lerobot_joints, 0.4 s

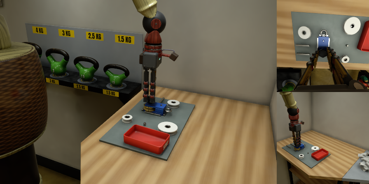R joints 50 37 24 91 -2 28 -156, 403 -452 925, -1 -1 -100, -95 -30 1, 32. Torso joints 365. Base. Camera -324 -907 1303, 75 53 -39, 59 -81 2
{"j1.pos": 50.2, "j2.pos": 36.6, "j3.pos": 24.0, "j4.pos": 91.1, "j5.pos": -1.5, "j6.pos": 28.3, "j7.pos": -156.3, "grip.pos": 24, "t1.pos": 365.3, "forward.pos": 0.0, "left.pos": 0.0, "turn_left.pos": 0.0}

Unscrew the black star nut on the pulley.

{"j1.pos": 50.3, "j2.pos": 36.5, "j3.pos": 24.1, "j4.pos": 91.0, "j5.pos": -1.5, "j6.pos": 28.3, "j7.pos": -167.0, "grip.pos": 32, "t1.pos": 365.3, "forward.pos": 0.1, "left.pos": 0.0, "turn_left.pos": 0.0}
